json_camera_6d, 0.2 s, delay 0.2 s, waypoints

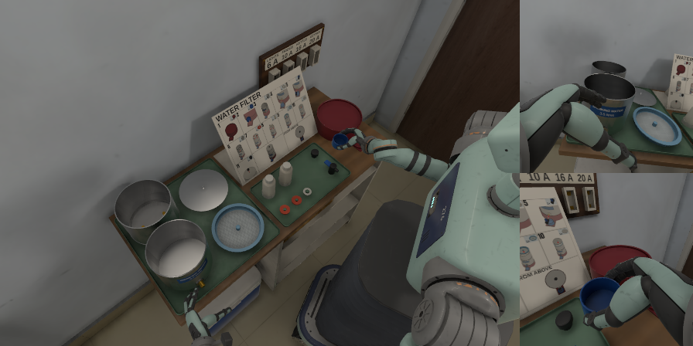R 309 -124 1233, -72 20 67, 27 -80 54, 52, tips 13 6 104, 18 70 105, 4 72 105. L -124 330 828, 38 -28 88, 89 39 -26, 81, tips 13 10 103, 18 -89 104, 3 -90 105. Base. Camera 1870, 0 -55 -83
{"right": {"position": [0.309, -0.124, 1.233], "rotation": [-0.640, -0.567, -0.518, 0.272, -0.798, 0.537], "gripper": 0.052, "thumb": [0.013, 0.006, 0.104], "index": [0.018, 0.070, 0.105], "middle": [0.004, 0.072, 0.105]}, "left": {"position": [-0.124, 0.330, 0.828], "rotation": [0.268, -0.877, -0.398, 0.886, 0.387, -0.256], "gripper": 0.081, "thumb": [0.013, 0.010, 0.103], "index": [0.018, -0.089, 0.104], "middle": [0.003, -0.090, 0.105]}, "base": [0.000, 0.000, 0.000]}

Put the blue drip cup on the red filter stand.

{"right": {"position": [0.387, -0.149, 1.270], "rotation": [-0.568, -0.707, -0.422, 0.526, -0.705, 0.475], "gripper": 0.038, "thumb": [0.013, 0.021, 0.103], "index": [0.018, 0.062, 0.105], "middle": [0.004, 0.066, 0.104]}, "left": {"position": [-0.124, 0.330, 0.828], "rotation": [0.270, -0.878, -0.395, 0.885, 0.388, -0.256], "gripper": 0.081, "thumb": [0.013, 0.010, 0.103], "index": [0.018, -0.089, 0.104], "middle": [0.003, -0.089, 0.105]}, "base": [0.000, 0.000, 0.000]}
